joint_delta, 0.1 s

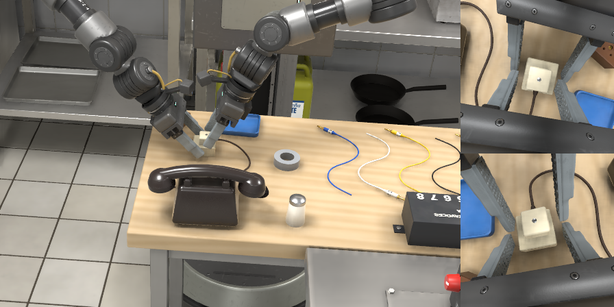R joints -67 139 42 122 -14 12 76, 447 -134 23, -2 66 -75, 100 3 -1, 70. L joints 110 0 -113 103 -39 8 109, 450 -109 47, 0 -42 -91, -100 -3 1, 54. Torso joints 671. Camera 1876 -43 985, -82 -1 -57, -5 100 5

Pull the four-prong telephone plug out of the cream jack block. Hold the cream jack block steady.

R501512478497528493497500 L494495497495502494498500
